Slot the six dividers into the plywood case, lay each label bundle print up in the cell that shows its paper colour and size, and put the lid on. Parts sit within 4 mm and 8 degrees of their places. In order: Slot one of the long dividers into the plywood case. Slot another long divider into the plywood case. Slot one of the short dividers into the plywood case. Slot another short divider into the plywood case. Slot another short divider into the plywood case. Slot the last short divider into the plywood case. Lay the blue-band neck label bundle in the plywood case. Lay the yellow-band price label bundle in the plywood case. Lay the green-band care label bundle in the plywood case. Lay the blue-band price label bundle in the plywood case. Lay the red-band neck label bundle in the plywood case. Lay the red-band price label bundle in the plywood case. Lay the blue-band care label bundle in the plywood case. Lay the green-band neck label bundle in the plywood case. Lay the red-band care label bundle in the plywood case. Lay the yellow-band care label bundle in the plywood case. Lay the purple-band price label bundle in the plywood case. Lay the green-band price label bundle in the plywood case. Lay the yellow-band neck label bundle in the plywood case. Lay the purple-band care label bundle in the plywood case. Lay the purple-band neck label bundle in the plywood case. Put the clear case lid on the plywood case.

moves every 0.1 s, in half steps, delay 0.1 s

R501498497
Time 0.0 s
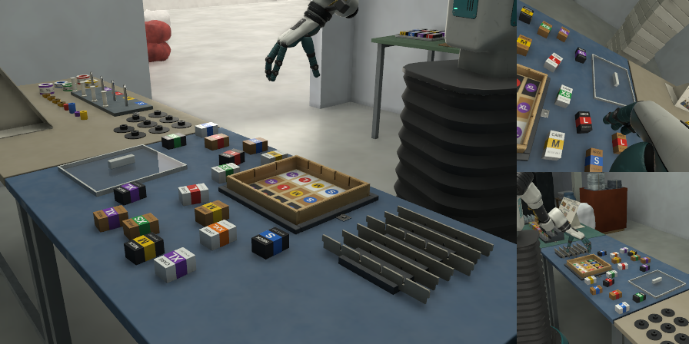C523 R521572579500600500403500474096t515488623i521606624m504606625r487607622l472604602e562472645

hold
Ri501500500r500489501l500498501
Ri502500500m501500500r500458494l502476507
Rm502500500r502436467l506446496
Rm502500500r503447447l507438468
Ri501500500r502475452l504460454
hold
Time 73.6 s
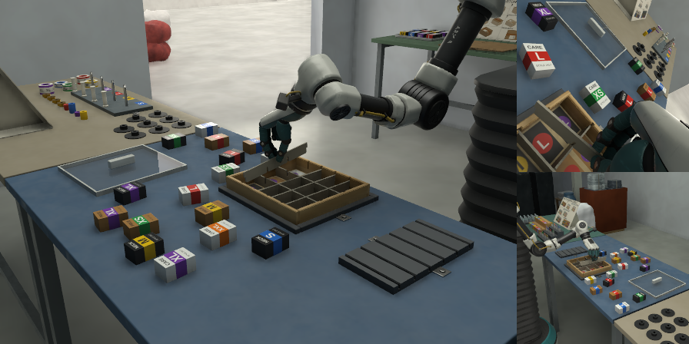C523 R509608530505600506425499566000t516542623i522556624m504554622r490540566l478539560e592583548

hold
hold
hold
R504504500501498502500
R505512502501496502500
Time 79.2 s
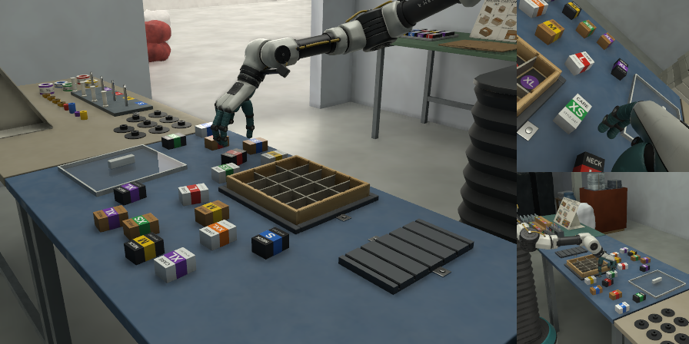C523 R483609567500600500426500432070t515504625i523589626m506589626r490540566l478539560e576548605

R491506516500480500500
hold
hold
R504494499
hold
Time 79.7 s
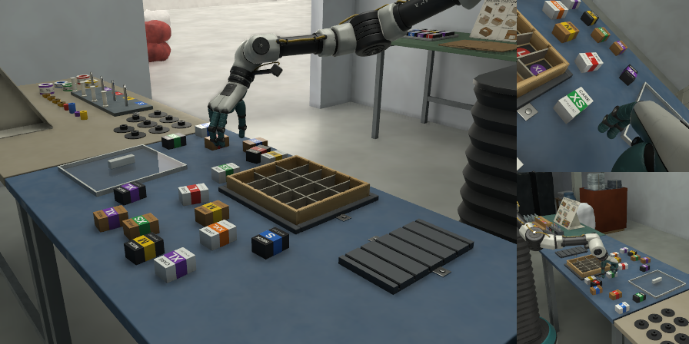C523 R480610571500600500437500422070t515504625i523589626m506589626r490540566l478539560e572550599

R507496480
R514496446502502499500
R522496412
R527494391501504502500
R530494382501504502500
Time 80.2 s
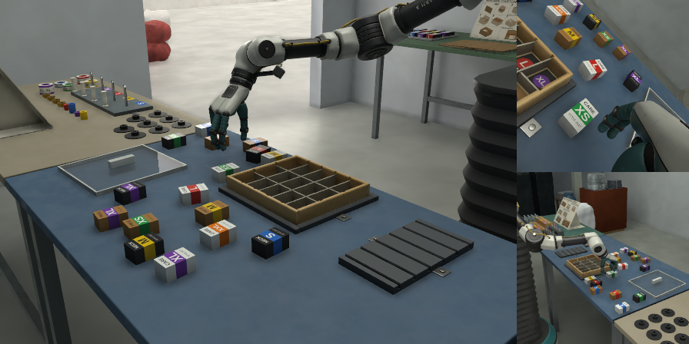C523 R482610560501600500436501423070t515504625i523589626m506589626r490540566l478539560e574555596

R529496380500506500500
R527494380
R528496382500504500500
R527494380500504500500
R529496380500504500500
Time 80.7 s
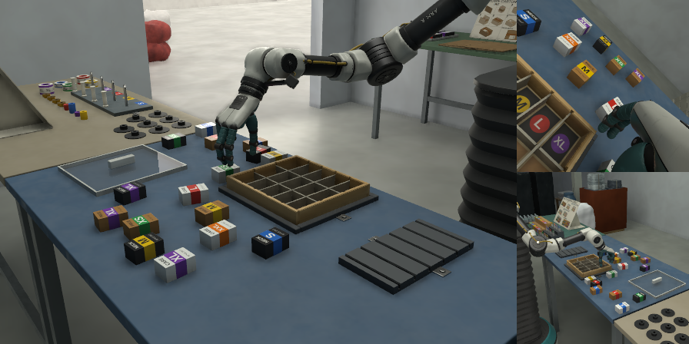C523 R488610533500600500434500425070t515504625i523589626m506589626r490540566l478539560e576567583

R530494382500504500500
R530494382501504502500
R528494382501504502500
R528496382500504500500
R528496382500504500500
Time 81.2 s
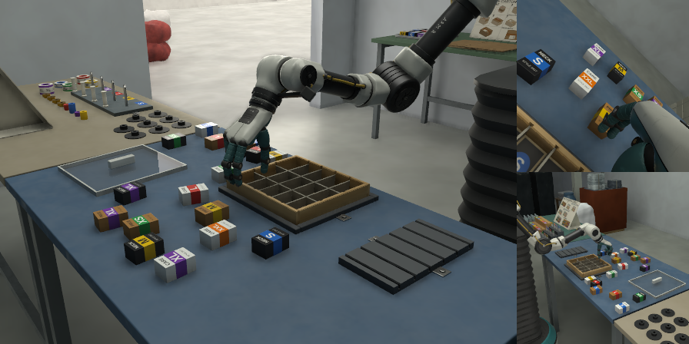C523 R495609501500600500431500428070t515504625i523589626m506589626r490540566l478539560e581577550

R528494382500504500500
R530494382501504502500
R529494384501504502500
R528500389501504502500
R524506405498504501500
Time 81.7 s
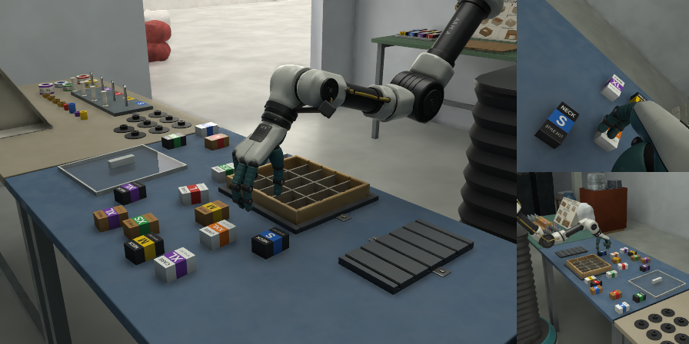C523 R501609471500600501428501431070t515504625i523589626m506589626r490540566l478539560e586573524

R519508433
R509502469
R505498492501500502500
hold
hold
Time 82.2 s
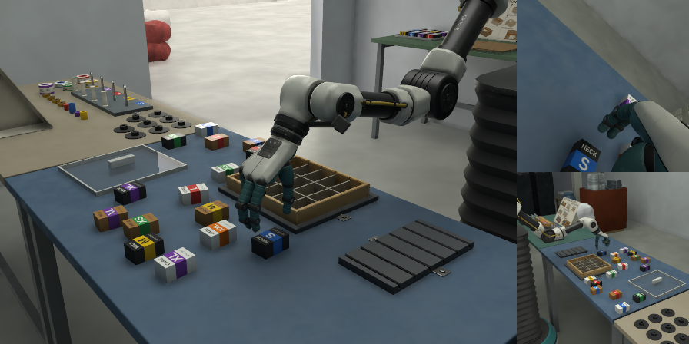C523 R504610460500600500427500432070t515504625i523589626m506589626r490540566l478539560e588570518

R502518499
R500540500
R503550501
R501540502
R503522501
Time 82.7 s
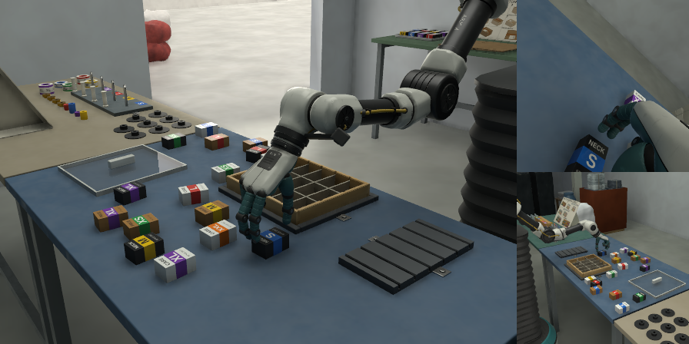C523 R504618460500600501427500431070t515504625i523589626m506589626r490540566l478539560e588571518

R503506501
hold
hold
hold
Rt500504500i500496500m500495500
hold
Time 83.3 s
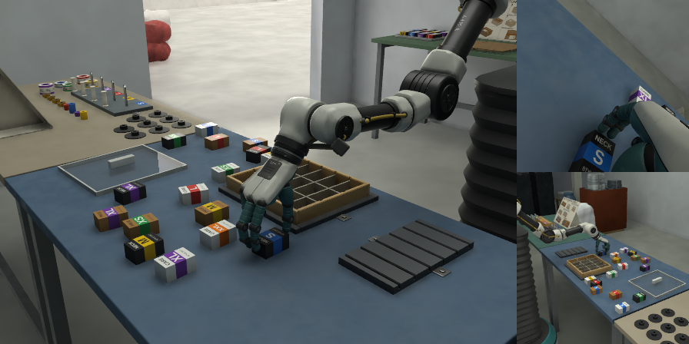C523 R503620460500600500427500431069t515505625i523588626m506589626r490540566l478539560e588571518

Ri500496500m500495500
Rt500504500i500496500m500495500
Ri500495500m500495500
Rt500503500m500495500
Rt500499500i500495500m500500499
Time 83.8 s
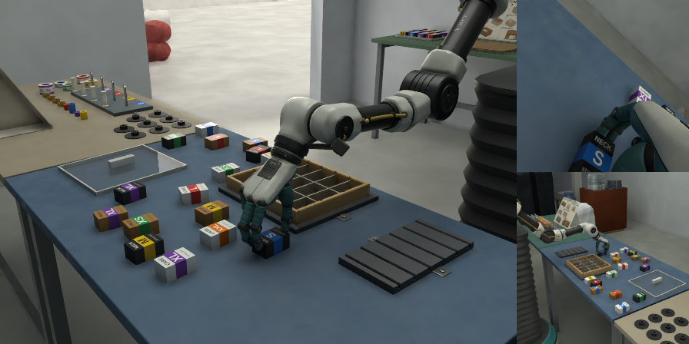C523 R503620460500600500427500431058t515509625i523582626m506581626r490540566l478539560e588571518

Rt500503500i500499500m500498500
Rt500510500i500497500m500496499r500500497l501500498
Rt501517499i500495500m500493499
R502478499r500500497l501501497
R503444501i499493499m500492498r500500497l501500497
R508422521500502500500i499492499m500491498r500500497
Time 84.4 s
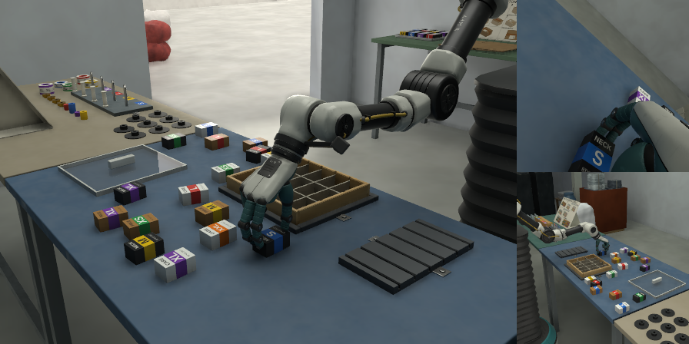C523 R503616460500600500427500431055t515511625i524581626m506581625r490540563l479540557e588571518

R515426556500504500500r500500497l500500498
R523452590500506500500t501515498r500500497l500500498
R526474608500508500500
R528490613499508498500r500501497l500501498
R529498615499506498500
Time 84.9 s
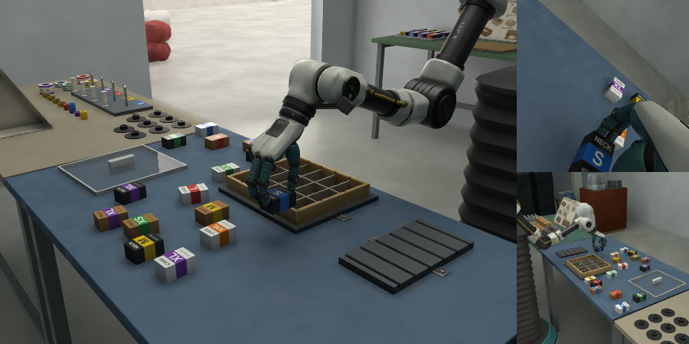C523 R508606481499600500423499436055t515510624i523581625m506580625r490540559l479540554e592581535

R527502605500506500500
R525510593502506499500r500501499l500501498
R518510564
R510506532
Rr499501499
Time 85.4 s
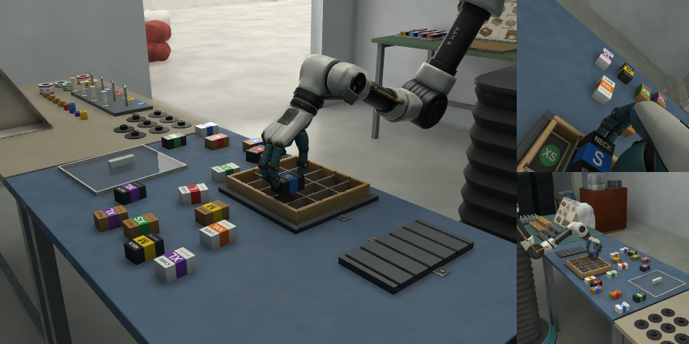C523 R513608500500600500421500438055t515510624i523581625m506580625r490541557l478541551e596585555

hold
hold
R502496499
hold
R500500500500498500500
R497504499498498501500
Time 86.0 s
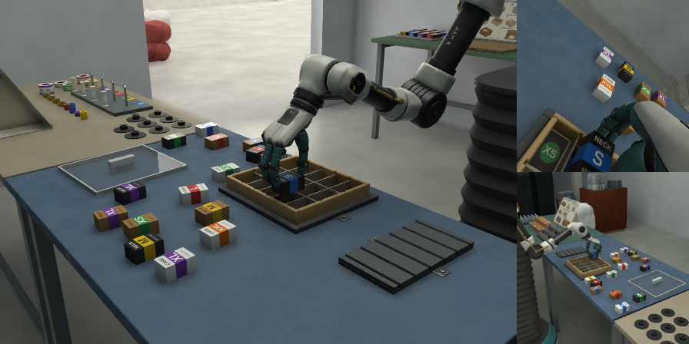C523 R513608500500600500421500438055t515510624i523581625m506580625r490542556l478541551e595585555

R499516496
R501524497
R504526499
R502518499
R503508501
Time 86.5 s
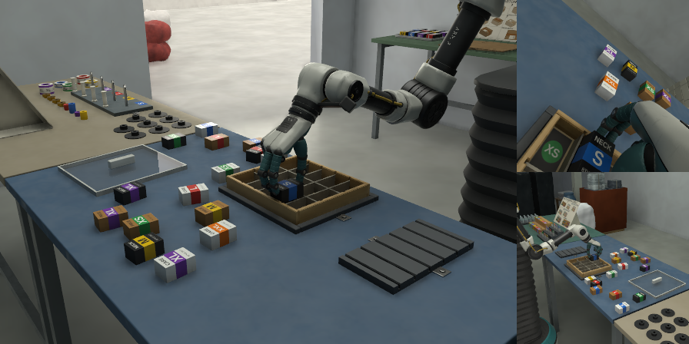C523 R512613500500600499422500438055t515510624i523581625m506580625r490542556l478541551e596586555

R502500499
hold
R502496499
hold
Rt500508500i500497500m500496500
R502494499t501500500i500499500m500499500
R502490499t500498500i500502500m500502500
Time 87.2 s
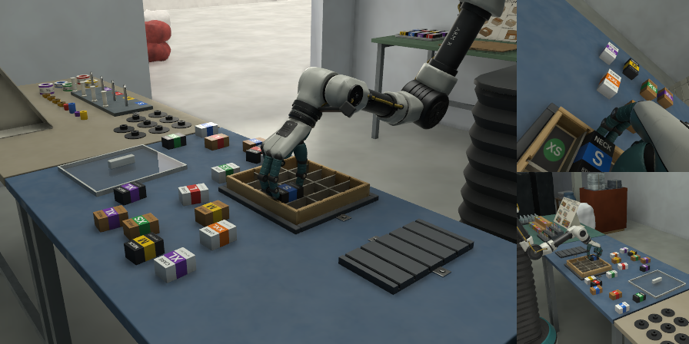C523 R512614500500600499422499438056t515510624i524581626m507581625r490542556l478541551e597586556

R502486499t500496500i500504500m500504500
R485486495t500494500i500509500m500509500r500499502l500499501
R453486488500498500500r501497503l501497503
R419486479t500498500i500504500m500505500r500499506l501498505
R400486474500498500500
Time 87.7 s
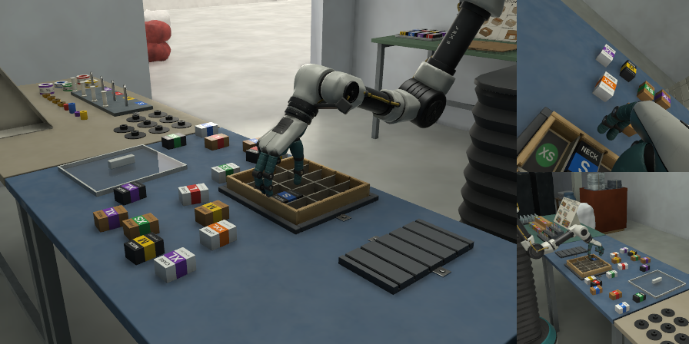C523 R506612498500600499422499437071t515503624i524589626m507589625r490540559l478539553e589582551

R396486473500498500500r500500504
R396484475500496500500r500500502l500501503
R403486477r500500502
R417492480501498502500r500500502l500500503
R438500483r500500502
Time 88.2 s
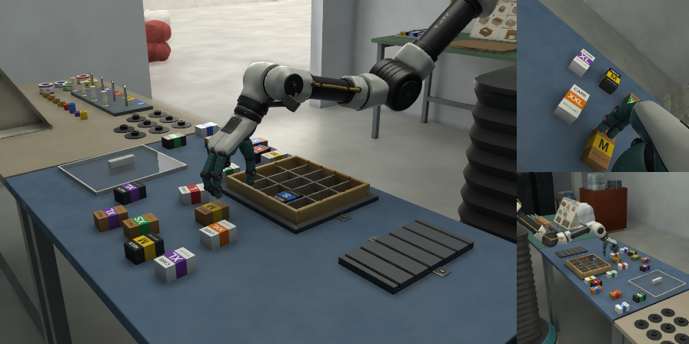C523 R481610492501600500424501435070t515504624i524589626m507590625r490540564l478540558e571564536

R464500490r500500502
hold
hold
hold
hold
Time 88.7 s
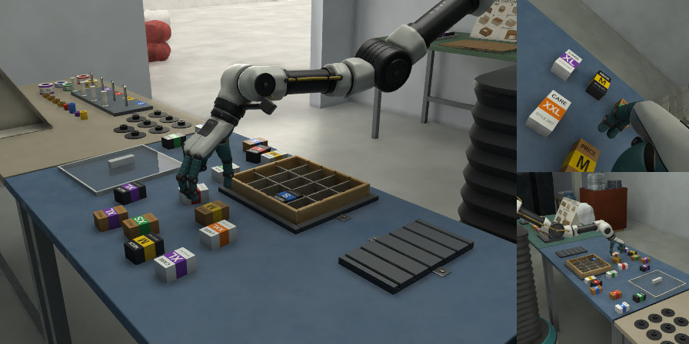C523 R474610491500600500424500435070t515504624i524589626m507590625r490540566l478539559e567558533

hold
R504518499
R504540499
R504548499
R504540499
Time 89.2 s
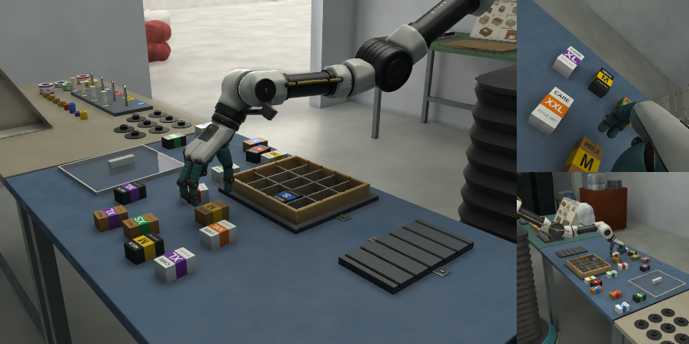C523 R474616491501600500424500435070t515504624i524589626m507590625r490540566l478539559e566556531

R504522499
R504506500
hold
hold
hold
hold
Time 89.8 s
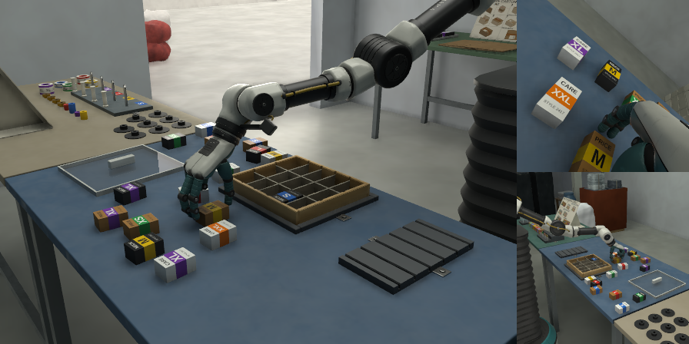C523 R474620491500600500424500435070t515504624i524589626m507590625r490540566l478539559e566555530

Rt500505500i500496500m500495500
hold
Ri500496500m500495500
Rt500504500i500496500m500495500
Rt499504500i500496500m500495500
Ri500496500m500495500
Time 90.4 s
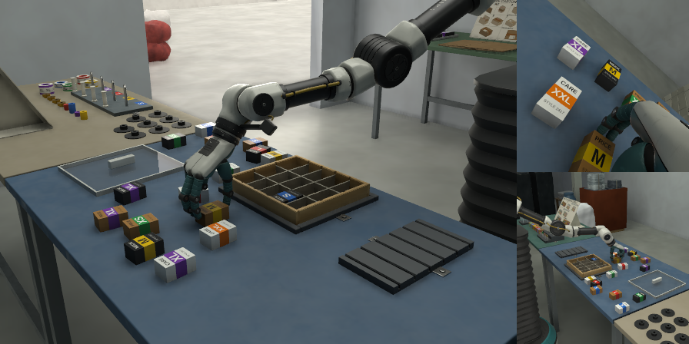C523 R474620491500600500424500435058t515510624i524583626m507583626r490540566l478539559e566555530

Rt500499500i500495500m500500499
Rt500501500i500500499m500499500
Rt500507500i500499500m500497500r500500499
Rt501514499i500497499m500494499r500500497l501500497
R504490500t501516499i499494500m500492499
R504460500m500492498r500500497
R510430503t501515498i499492499m499491498r500500497l501501498
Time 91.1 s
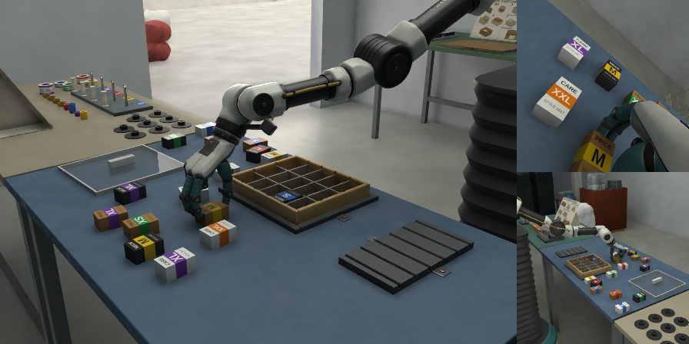C523 R474620491500600500424500435055t515511625i524582625m507582625r490540563l479539557e566556531

R527428515l501501498
R547448527500502500500r500500497l500500498
R557462536i500493500r500500497l500500498
R570474544500502500500
R586488553t500516499r500501497l500501498
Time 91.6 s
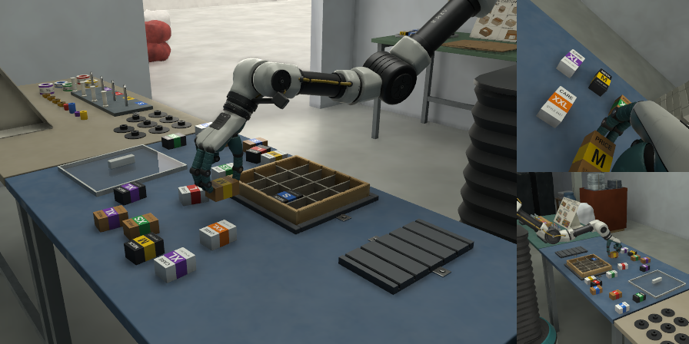C523 R482606496499600500423500436055t515511624i523581625m506581625r490540559l479540554e575570544

R600496560499502498500
R601496562499502498500
R601498564r500501499l500501499
R601500562499502498500
R592506557
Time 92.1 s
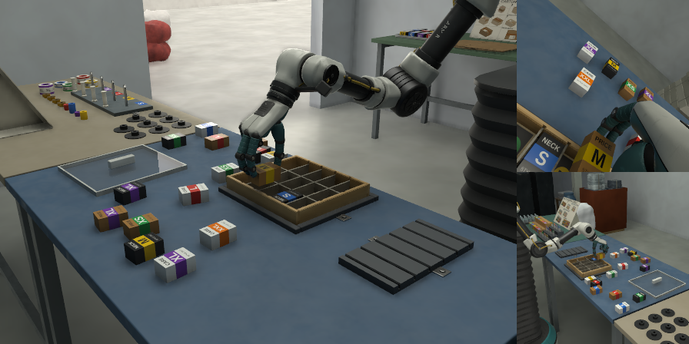C523 R506606511499600500422499437055t515511625i524581625m506581625r490541557l478541552e590581571

R580512547r499501499l500500499
R550510530
R521504511
hold
hold
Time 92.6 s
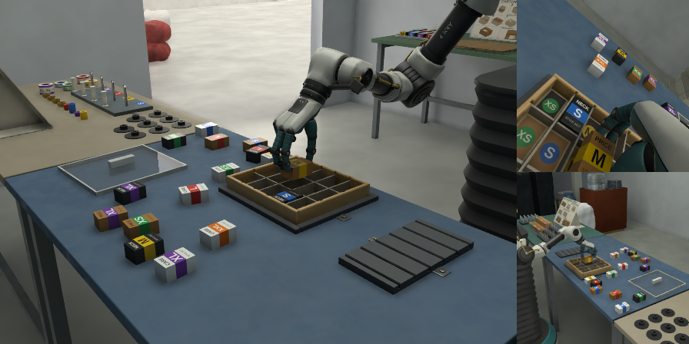C523 R519608519500600499422499438055t515511625i524581625m506581625r490542556l478541551e597580585

hold
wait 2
R502498499
hold
hold
R500500500499502498500
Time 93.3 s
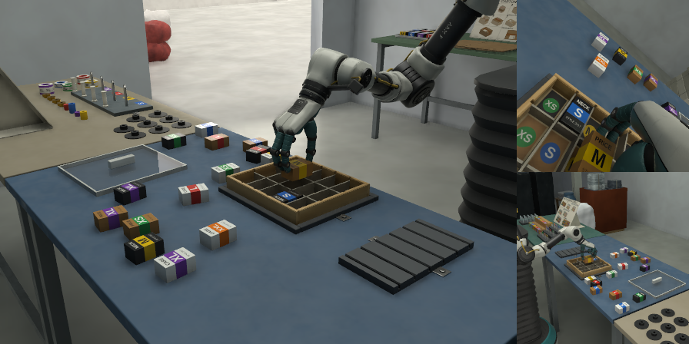C523 R519608519500600499422500438055t515511625i524581625m506581625r490542556l478541551e597580585

R498506501497502497500
R498520501
R500534500
R504536499
R504528499
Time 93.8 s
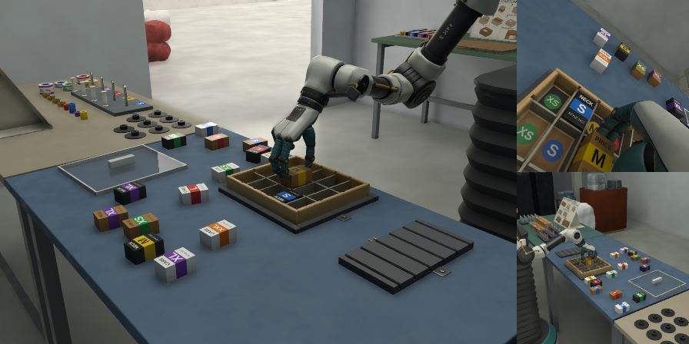C523 R519613519502600498421500438055t515511625i524581625m506581625r490542556l478541551e598580585

R502514499
hold
R502498499
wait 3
Rt499512499i499495500m501494499r500501500
R501494497t500504500i500498500m500498500r500501500
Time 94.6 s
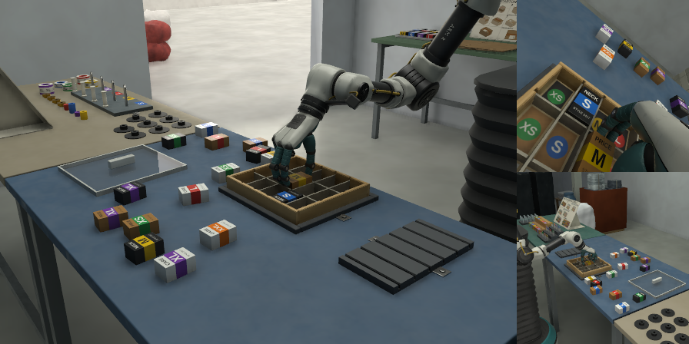C523 R519617519501600498421500438055t515511625i524581625m506581625r490542556l478541551e600582584

R501490497t500499500i500501500m500501500r500499500
R498484501t501497500i500503500m499503500r500499500
R481466512t500495500i500505500m500505500
R460452524502502499500t500493500i500508500m500508500r500499504l501499504
R432458541503504501500t500496500i500506500m500506500l500499503
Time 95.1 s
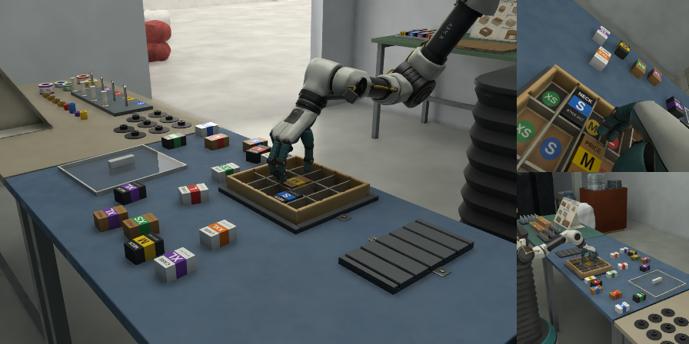C523 R515611522501600498421500439066t515506625i524587626m506587625r490542557l478541551e595578587

R414478554501506502500i500503500m500503500r500499507l501498506
R404492562501506502500l500499503
R402496563501506502500r500500504l500500503
R403496560501506502500l500500502
R405496560503506501500r500500502
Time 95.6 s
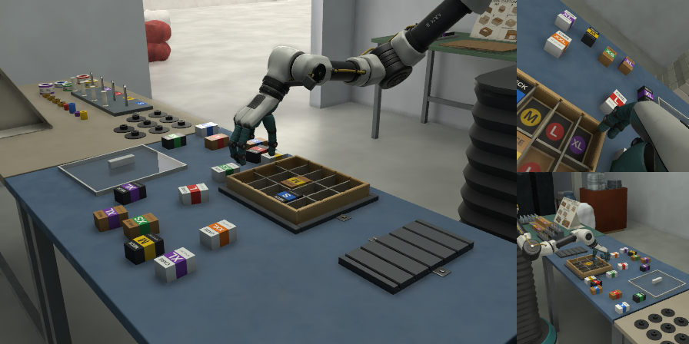C523 R494609535501600499418500442071t515504625i524590626m506590625r490541564l478540557e584569591

R416502554
R431508543501504502500l501500501
R462508523r500500501l501500501
R488502509
Rl500500501
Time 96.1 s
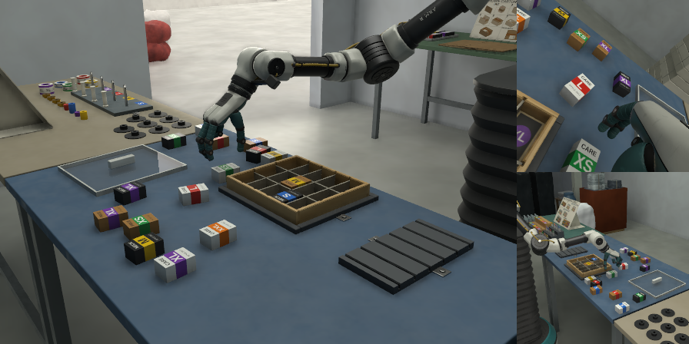C523 R477610546501600499417500445071t515504625i524590626m506590625r490541566l479539559e574564583

hold
hold
hold
R501520497
R501540497503500501500
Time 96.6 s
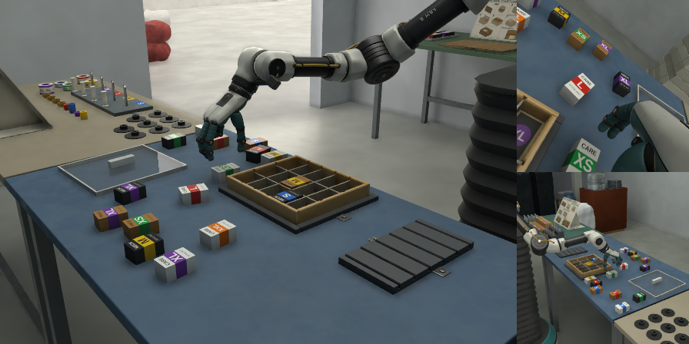C523 R478612546500600500417500445071t515504625i524590626m506590625r490541566l478539560e574564583

R502548499
R502538499
R502522499
hold
hold
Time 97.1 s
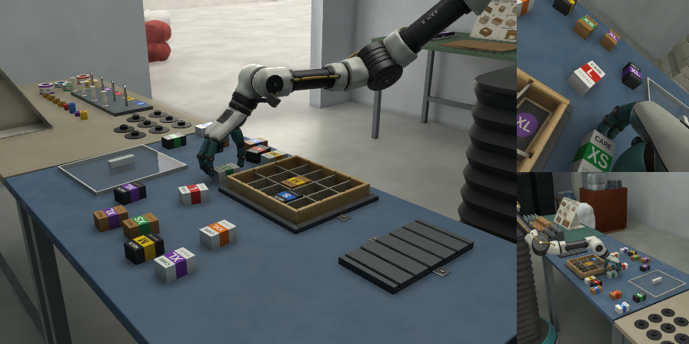C523 R477620546500600501417500445071t515504625i524590626m506590625r490541566l478539560e575567579

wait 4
R504494500
hold
hold
hold
Rt500504500i500496500m500495500
hold
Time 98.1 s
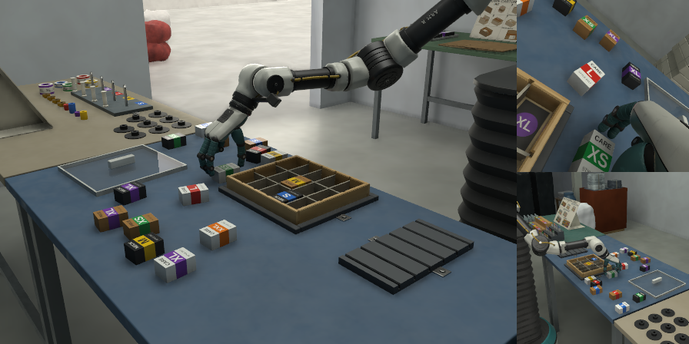C523 R478620546500600501417500445071t515504625i524590626m506590625r490541566l478539560e575567579

Rt500504500i500496500m500495500
Rt500504500i500496500m500495500
Rt500504500i500496500m500495500
Rt500504500i500496500m500495500
Rt500499500i500495500m501500500
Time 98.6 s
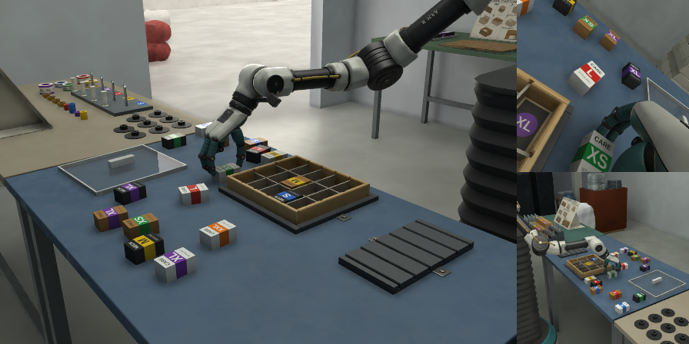C523 R478620546500600501417500445058t515509625i524583626m506582626r490541566l478539560e575567579

hold
Rt500502500i500500499m500498500
Rt500510500i500499500m500495499r500500498l501500499
R502496499t501516499i500496500m499493499r500500497l501500497
Rt501516499i499494500m500493499
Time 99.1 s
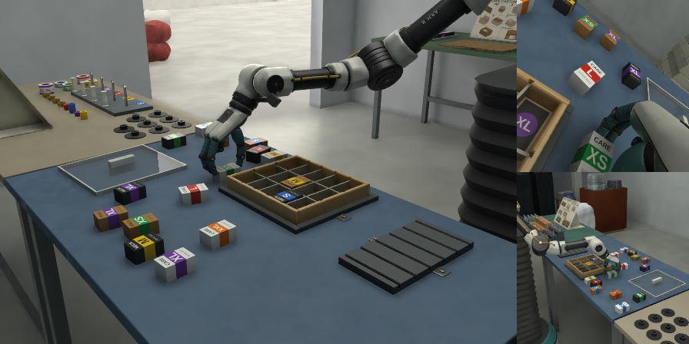C523 R478620546500600501417500445057t515510625i524582625m506581626r490541565l479539559e575567579

R502490499i499492499m500491498r500500497
R504462499r500500497l501500498
R511430496t500515498l501500498
R539422483500498500500r500500497l500500498
R571436467l500500498
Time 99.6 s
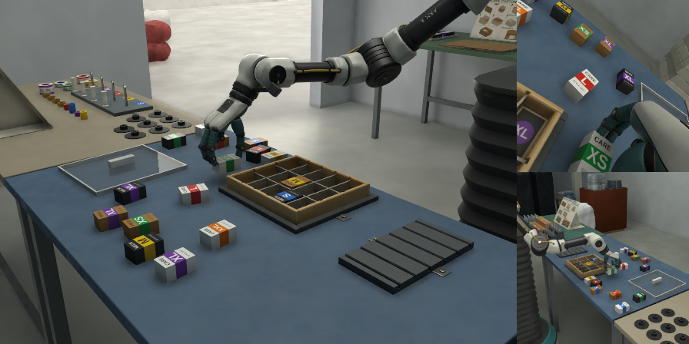C523 R480610544499600501417500445055t515510624i523581625m507580625r490540561l479539555e576565585

R598464454499496498500
R607484449498496501500r500501497l500501498
R610496447499496498500
R609498448499496498500
R608498446499496498500r500501498l500501499
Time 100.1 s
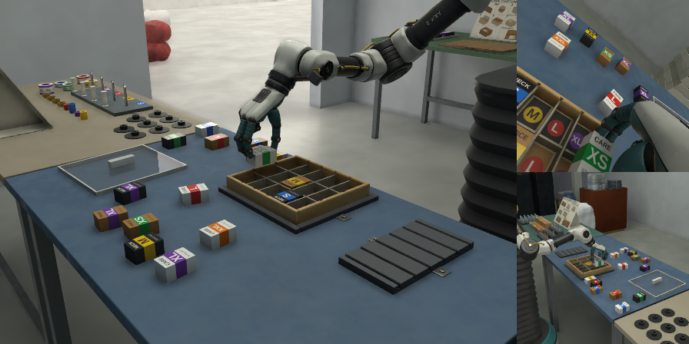C523 R505606532499600501418500442055t515510624i523581625m507580625r490541557l478540552e587568596

R608500446499496498500
R606498447499496498500
R609500448499496498500r499502499l500501499
R608498446500496500500
R604500447500496500500
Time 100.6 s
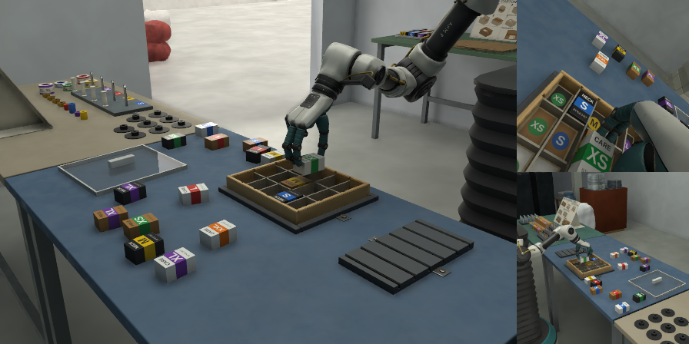C523 R531606520499600500420499440055t515510624i523581625m507580625r490543556l478542551e605582588

R593506452
R576512463
R545508477501498497500
hold
hold
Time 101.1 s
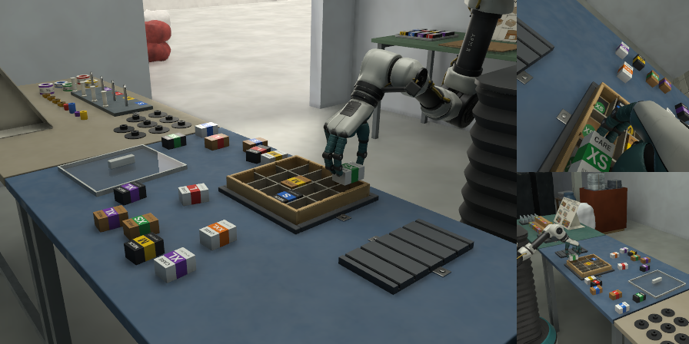C523 R547608512500600500421500438055t515510624i523581625m507580625r489543556l478542551e623591571

hold
R501498497
hold
R501502497
R499506496501498502500
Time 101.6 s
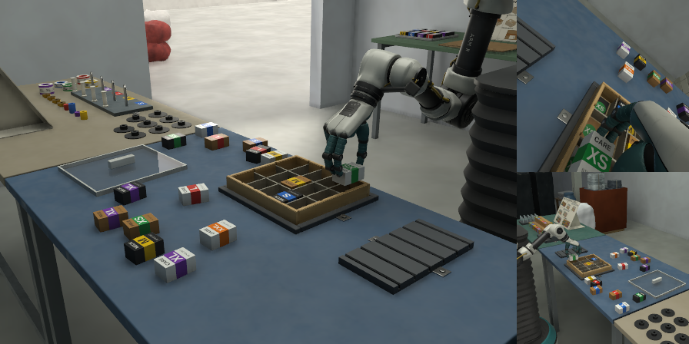C523 R546608512500600500421500438055t515510624i523581625m507580625r489543556l478542551e623591571

R499518498
R501528497
R502530499
R501522497
R501510497
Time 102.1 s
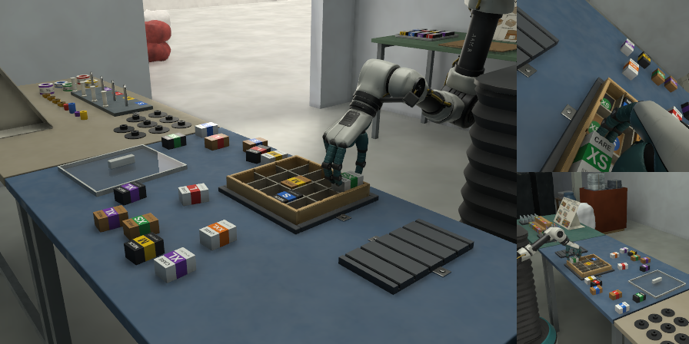C523 R546614512500600500422500438055t515510624i523581625m507580625r489543556l478542551e625591572

R501502497
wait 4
R499498498
hold
R499498496t502516499
hold
R501498497
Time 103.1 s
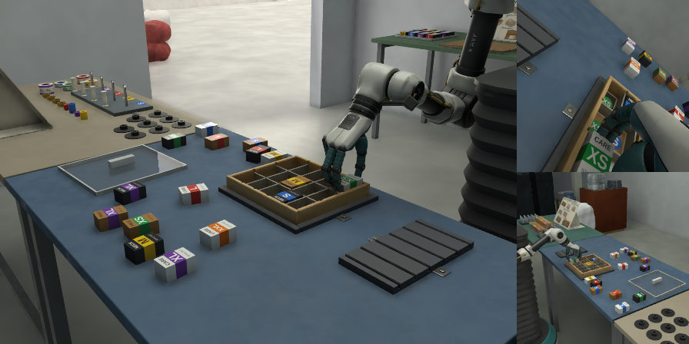C523 R546615512500600500422500438055t515510624i523581625m507580625r489543556l478542551e625591572

hold
Rt500508500i500497500m500496500
R502494499t499500500i500499500m500499500
R501492497t500498500i500502500m500502500
R501490497t500496500i500504500m500504500
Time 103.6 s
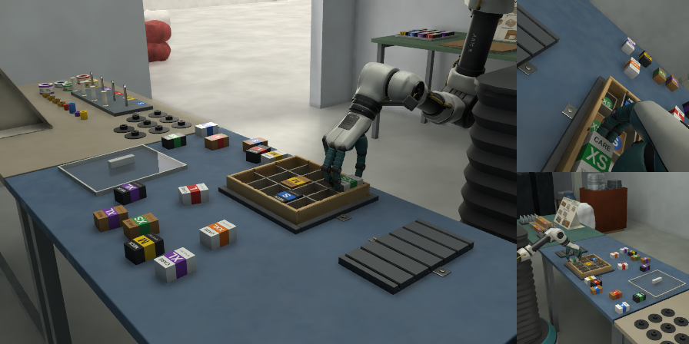C523 R546615512500600500422500438058t515508625i523581625m507581626r489543556l478542551e625591571

R501486497t500494500i500509500m500509500r500499502l500499501
R502484499r501496504l501498505
R502488499t500498500i500504500m500505500r500499505l500499503
Rr500499503l501498505
R501496497r500501505l501499504
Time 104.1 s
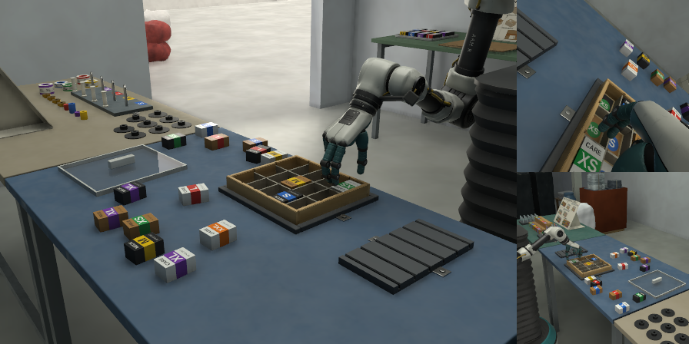C523 R546612512500600500422500438071t515503625i524590625m507590626r490541560l478540554e624591571

hold
Rl501499502
R499498503500502500500t500505500i500494500m500494500r500499503l500500502
R485496523500514500500t500511500i500489500m500489500
R469496548500528500500
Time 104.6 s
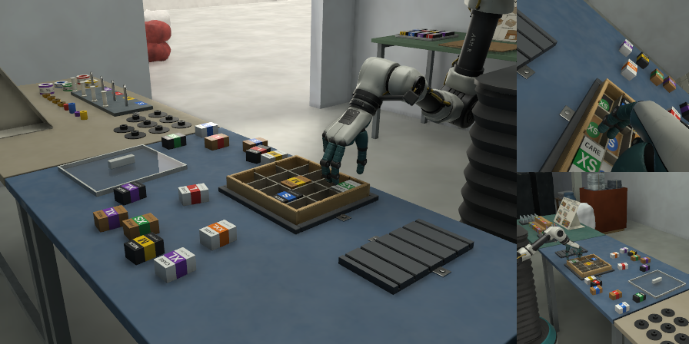C523 R546612512500600500421500439066t516506625i523586625m507587626r490541565l479539559e624591572

R458494565500538500500t500504500i500499500m500498500
R458494570500540500500t499501500i500498500m500498500
R457494568500540500500t500501500i500498500m500497500
R457496568500540500500t500507499i500494500m500494499r500500498l501500498
R457494568501542502500t500502500i500499500m500498500r500500499l501500500
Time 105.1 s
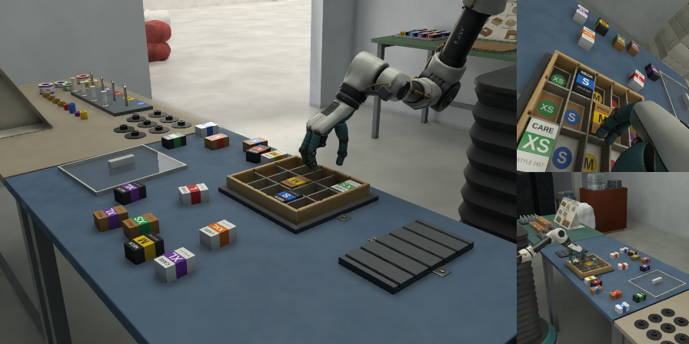C523 R534611530500600499405500470048t515515625i523578625m507577625r490540566l479539559e613582593

R458494570503542501500m500501500r500500501
R458494570502542499500r500500501l500500501
R457496568500540500500
R457494568500540500500
R457494568500540500500
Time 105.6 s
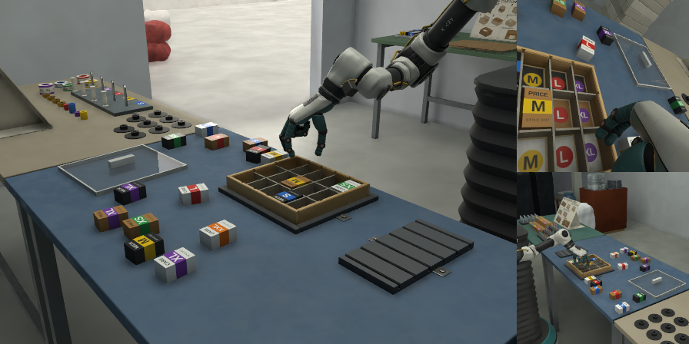C523 R524611548500600500400500505048t515515625i524578625m507578625r490540566l479539560e602568608

R457494568502540499500
R457494568501540502500
R457492568501540502500
R455492568500540500500
R457494568502540499500
